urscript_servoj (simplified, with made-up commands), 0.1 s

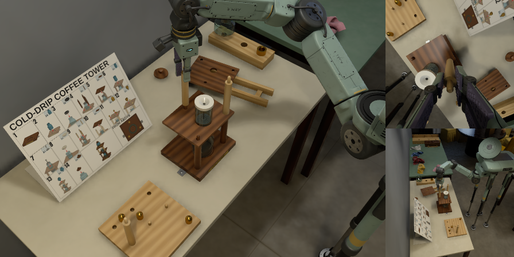R joints 25 117 -78 77 -66 107 -2, 735 172 333, 0 0 -100, 87 -49 0, 20. Torso joints 615. Base. Camera 165 818 1156, 40 -48 -78, -77 -64 0
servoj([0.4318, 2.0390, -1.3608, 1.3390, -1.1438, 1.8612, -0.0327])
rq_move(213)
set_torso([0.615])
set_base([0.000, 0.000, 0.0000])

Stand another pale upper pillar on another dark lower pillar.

servoj([0.4316, 2.0361, -1.3627, 1.3413, -1.1455, 1.8575, -0.0313])
rq_move(234)
